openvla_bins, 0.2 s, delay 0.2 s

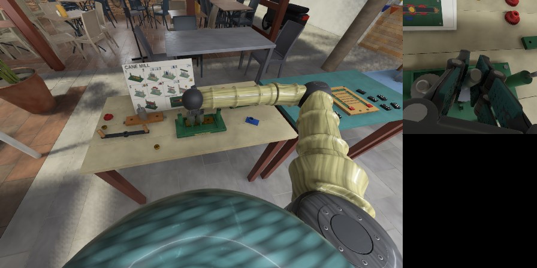R -8 -154 775, 11 -8 99, 99 13 -10, 13. Base. Head -17 51. Camera 644, 0 -63 -78

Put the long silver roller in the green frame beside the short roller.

128 129 128 128 128 128 1 128 128 128 128 128
